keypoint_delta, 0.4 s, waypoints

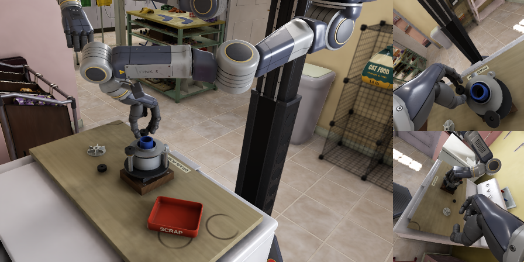R -311 294 926, 0 100 0, 53 0 -85, 16, tips 17 25 107, 17 68 108, 6 43 74, -10 40 66, -22 39 60. L -111 424 729, 0 100 1, -67 1 -74, 28, tips 15 -25 125, 24 -68 125, 6 -68 126, -10 -40 66, -21 -39 59. Base. Camera 567, 4 49 87, 100 -7 0

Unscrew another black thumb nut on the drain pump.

R500500500t500499500i500499500m500500500r500500500l500500500 L500501502523499510478500486t501491499i500505500m500507499r500500500l499499499 B500500500
